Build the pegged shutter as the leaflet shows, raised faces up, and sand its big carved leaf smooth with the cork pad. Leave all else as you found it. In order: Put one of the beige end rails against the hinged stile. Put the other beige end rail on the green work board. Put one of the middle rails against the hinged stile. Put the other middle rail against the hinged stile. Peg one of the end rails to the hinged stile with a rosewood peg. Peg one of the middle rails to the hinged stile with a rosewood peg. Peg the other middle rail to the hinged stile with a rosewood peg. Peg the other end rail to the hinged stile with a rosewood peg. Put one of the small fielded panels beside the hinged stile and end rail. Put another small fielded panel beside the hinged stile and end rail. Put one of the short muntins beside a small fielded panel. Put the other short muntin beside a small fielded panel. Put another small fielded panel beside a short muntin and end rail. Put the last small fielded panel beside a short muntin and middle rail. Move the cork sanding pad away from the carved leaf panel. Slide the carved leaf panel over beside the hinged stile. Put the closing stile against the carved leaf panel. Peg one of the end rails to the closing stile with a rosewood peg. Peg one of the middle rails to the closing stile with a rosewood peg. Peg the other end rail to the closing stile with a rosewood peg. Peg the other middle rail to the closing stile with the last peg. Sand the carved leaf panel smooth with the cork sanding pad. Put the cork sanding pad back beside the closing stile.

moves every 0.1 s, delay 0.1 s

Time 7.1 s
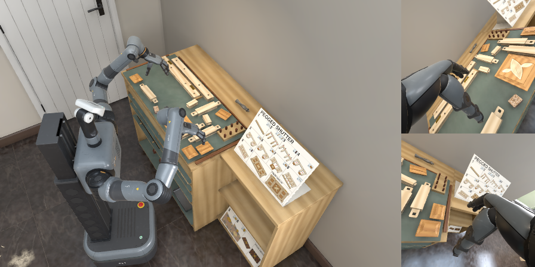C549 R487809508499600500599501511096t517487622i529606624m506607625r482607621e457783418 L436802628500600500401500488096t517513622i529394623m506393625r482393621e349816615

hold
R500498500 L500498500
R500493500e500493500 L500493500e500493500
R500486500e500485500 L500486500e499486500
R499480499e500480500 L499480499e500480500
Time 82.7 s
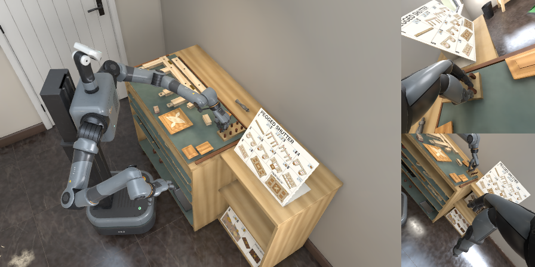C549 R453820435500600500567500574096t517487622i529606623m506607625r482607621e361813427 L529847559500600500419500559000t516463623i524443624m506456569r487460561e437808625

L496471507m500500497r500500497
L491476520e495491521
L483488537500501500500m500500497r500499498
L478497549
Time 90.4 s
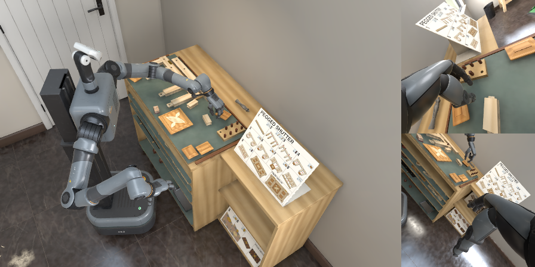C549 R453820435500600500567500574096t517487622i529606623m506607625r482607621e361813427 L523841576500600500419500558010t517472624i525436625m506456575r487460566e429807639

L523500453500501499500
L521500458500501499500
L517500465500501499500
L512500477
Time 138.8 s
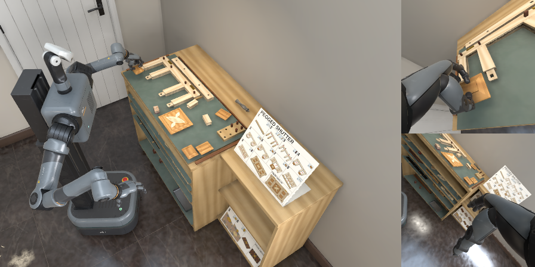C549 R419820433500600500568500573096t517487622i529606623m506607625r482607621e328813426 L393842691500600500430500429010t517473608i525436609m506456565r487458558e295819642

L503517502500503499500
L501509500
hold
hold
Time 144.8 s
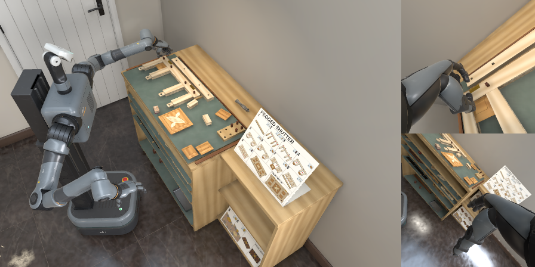C549 R419820433500600500568500573096t517487622i529606623m506607625r482607621e328813426 L440832710501600506417504445015t517475608i526432609m506456575r487460567e337811665

L541497469511519496500
L544496463512522495500e515498500
L546495456513524494500e516496501
L547494449515526493500e518496500
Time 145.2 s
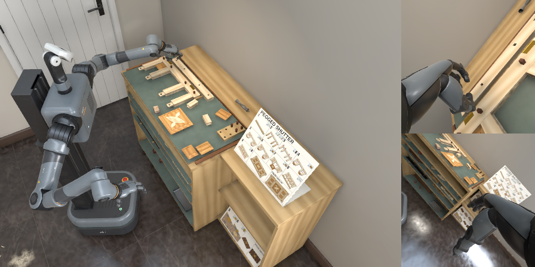C549 R419820433500600500568500573096t517487622i529606623m506607625r482607621e328813426 L458830696510597522405516474015t517475608i526432609m506456575r487460567e344810665

L547494442517528492500e519495500
L546494436517530491500e521495499
L544495430518532490500e522497497
L545497422518532487500e527504492
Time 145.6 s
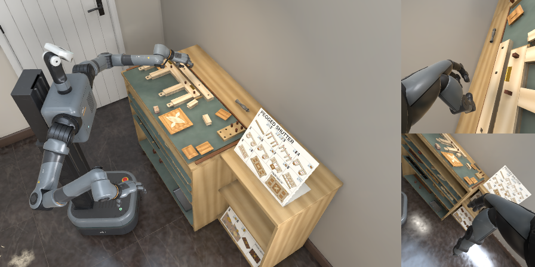C549 R419820433500600500568500573096t517487622i529606623m506607625r482607621e328813426 L480827671533587536406527521015t517475608i526432609m506456575r487460567e352807666

L550500409517533482500e534516483
L552499397515532478500e541527471
L549493385514530476500e545530461
L539485371514530474500e546526454
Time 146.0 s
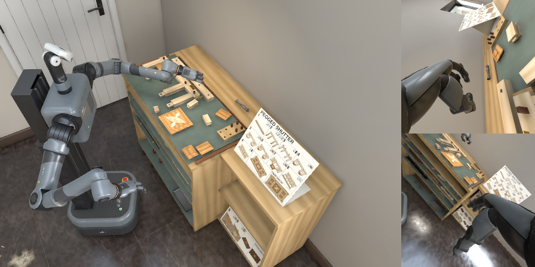C549 R419820433500600500568500573096t517487622i529606623m506607625r482607621e328813426 L503825631570564532436537567015t517475608i526432609m506456575r487460567e367813659

L525477353515532472500e547520448
L507468338517534470500
L489465325523537465500
L479478336534535461500
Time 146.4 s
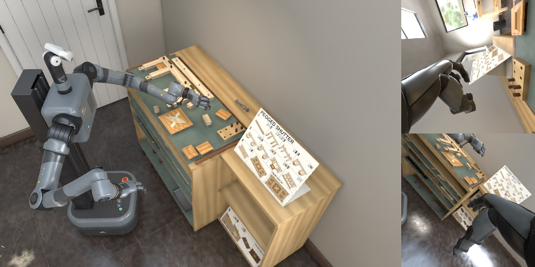C549 R419820433500600500568500573096t517487622i529606623m506607625r482607621e328813426 L513813566597523502491531595015t517475608i526432609m506456575r487460567e388821637

L485505379546526460500
L499527428553518459500
L503531454557519457500e527466474
L488523448558528453500e526461473
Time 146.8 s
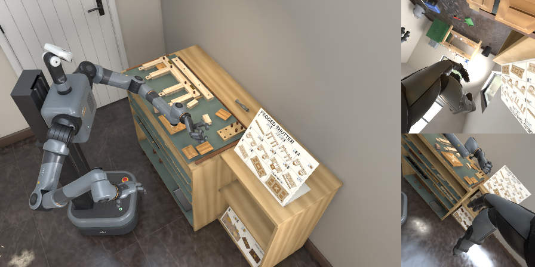C549 R419820433500600500568500573096t517487622i529606623m506607625r482607621e328813426 L509815518591477465523455587015t517475608i526432609m506456575r487460567e404814616

L462517433555540455500e524456471
L442516432552548461500e520455470
L438524450549547468500e515456471
L446531474548544472500e511459470
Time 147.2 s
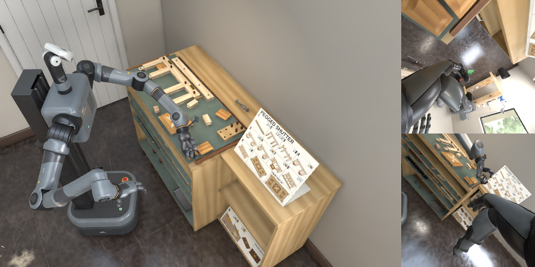C549 R419821433500600500568500573096t517487622i529606623m506607625r482607621e328813426 L489823490534487407503401515015t517475608i526432609m506456575r487460567e414797605

L460533497548539475500e507460471
L475531515547534477500e503464474
L488524528546529480500e501467474
L500514536543523482500e499469478
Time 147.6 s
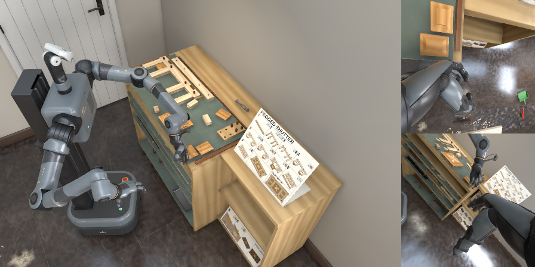C549 R419820433500600500568500573096t517487622i529606623m506607625r482607621e328813426 L473839491488551415459419458015t517475608i526432609m506456575r487460567e418781594

L508504540540518484500e497471479
L514496541537513486500e496476479
L516489539534510488500e495480481
L515484534529507490500e495483484
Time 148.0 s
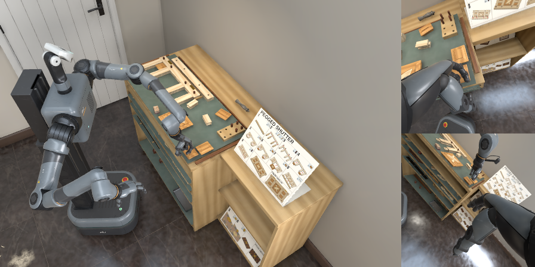C549 R419820433500600500568500573096t517487622i529606623m506607625r482607621e328813426 L477842510488591461432463436015t517475608i526432609m506456575r487460567e417769585

L513482528524505491500e495485488
L511483523519503492500
L509485517514501494500
L505490511509501497500
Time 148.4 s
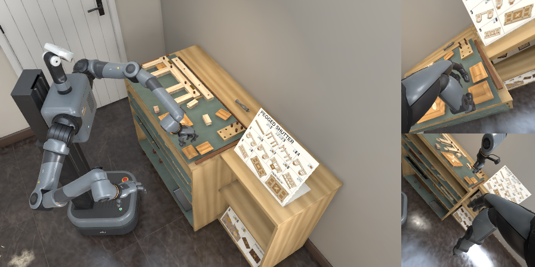C549 R419820433500600500568500573096t517487622i529606623m506607625r482607621e328813426 L483835523498600494425494434015t517475608i526432609m506456575r487460567e415762581

L502495505505500499500
hold
hold
hold
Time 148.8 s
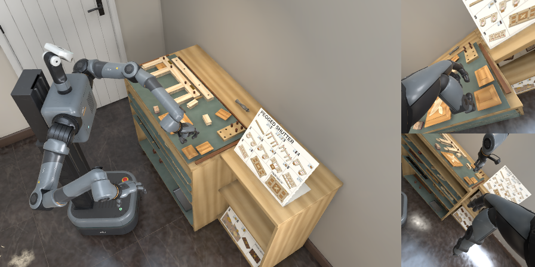C549 R419820433500600500568500573096t517487622i529606623m506607625r482607621e328813426 L484833525500600500425500434015t517475608i526432609m506456575r487460567e414760579

L500514500t500501500i500499500
L500528500
L500533500
L501528500
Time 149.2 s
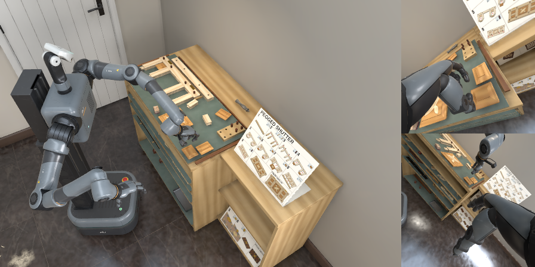C549 R419820433500600500568500573096t517487622i529606623m506607625r482607621e328813426 L484842525499600500425500434016t517476608i526431609m506456575r487460567e414765577

L500517500
hold
hold
hold
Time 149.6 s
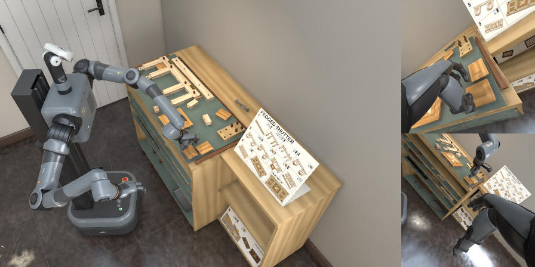C549 R419820433500600500568500573096t517487622i529606623m506607625r482607621e328813426 L484846525500600500425500434016t517476608i526431609m506456575r487460567e414768576

hold
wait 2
L500508500
L500516500500501499500
L500520500
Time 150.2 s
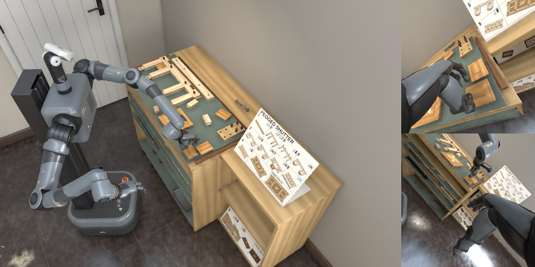C549 R419820433500600500568500573096t517487622i529606623m506607625r482607621e328813426 L484847525500600500425500434016t517476608i526431609m506456575r487460567e414769576

L500518500
L500514500
L500510500
hold
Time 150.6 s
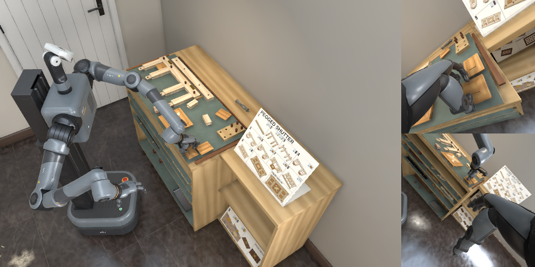C549 R419820433500600500568500573096t517487622i529606623m506607625r482607621e328813426 L484855525500600500424500435016t517476608i526431609m506456575r487460567e414773575

hold
L500500500
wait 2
Lt500495500i499505500
hold
Li499505500
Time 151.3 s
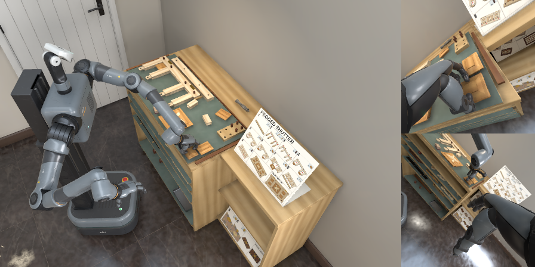C549 R419820433500600500568500573096t517487622i529606623m506607625r482607621e328813426 L484856525500600500424500435015t517475608i526432609m506456575r487460567e414774574

hold
Lt501502499
Lt501500499i500503498m500500498r500500498
Lt501499499i500503498m500500497r500500497
Lt500496499i499504498m500500497
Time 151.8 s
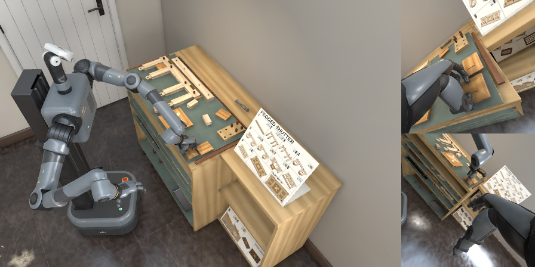C549 R419820433500600500568500573096t517487622i529606623m506607625r482607621e328813426 L484856525501600500424500435011t517474607i526436609m506456574r487460566e414774574

L500496500m500500497r500500497
L500487500t500496499i499505498m500500497r500500497
L499475504t501495498i500506498m500500497r500500497
L495464511t501494498i500507498m500500497r500500497
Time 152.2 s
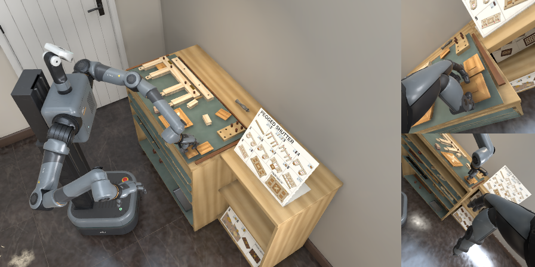C549 R419820433500600500568500573096t517487622i529606623m506607625r482607621e328813426 L484853525500600500424500435010t517473608i526436609m506456570r487460562e414773575

L490466523
L483482537m500500497r500499497
L479495548
L478500551
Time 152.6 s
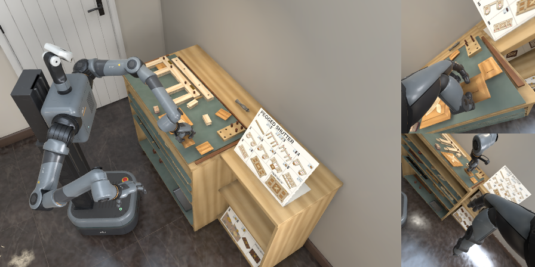C549 R419820433500600500568500573096t517487622i529606623m506607625r482607621e328813426 L478842536501600500424501435010t517473608i525436609m506456566r487459558e416760588

L477500551m500499498r500499499
L476500550
L476500550
L477501551
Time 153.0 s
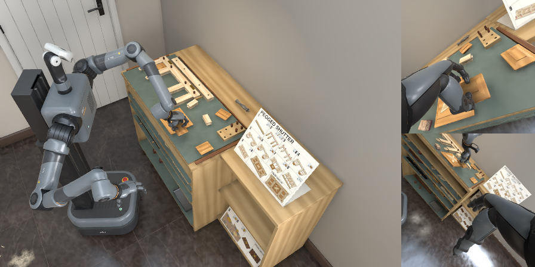C549 R419820433500600500568500573096t517487622i529606623m506607625r482607621e328813426 L468842558501600500424501435011t517473608i525436609m506455564r487458557e414750608

L477501551
L477501551501499501500
L477500550
L477500550
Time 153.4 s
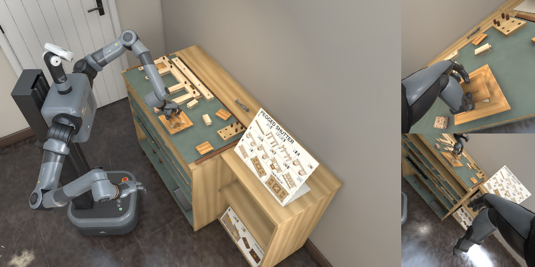C549 R419820433500600500568500573096t517487622i529606623m506607625r482607621e328813426 L458842580501600500425501434011t517473608i525436610m506455564r487458557e406745627

L478500549
L478500549
L477500550
L477500550
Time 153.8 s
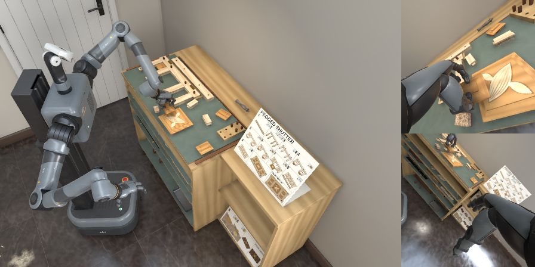C549 R419820433500600500568500573096t517487622i529606623m506607625r482607621e328813426 L448842601501600500425500434011t517473608i525436610m506455564r487458557e393743644

L477500549
L477501549
L481507540e455517527
L489517524e480516514
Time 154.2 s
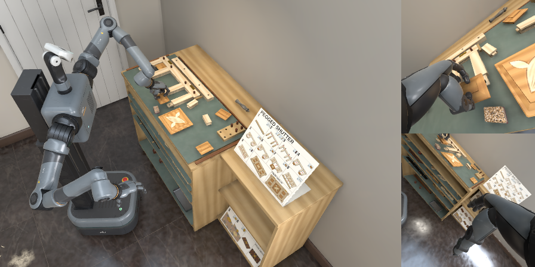C549 R419820433500600500568500573096t517487622i529606623m506607625r482607621e328813426 L438843622501600500425500434011t517473608i525436610m506455564r487458557e371746660

L496518511e497510505
L500509502
L500502500
hold
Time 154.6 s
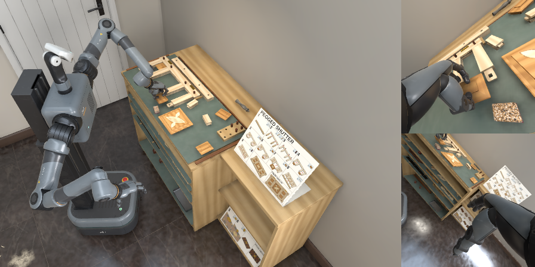C549 R419820433500600500568500573096t517487622i529606623m506607625r482607621e328813426 L436848626500600500425500434011t517473608i525436610m506455564r487458557e366750664

hold
hold
hold
hold
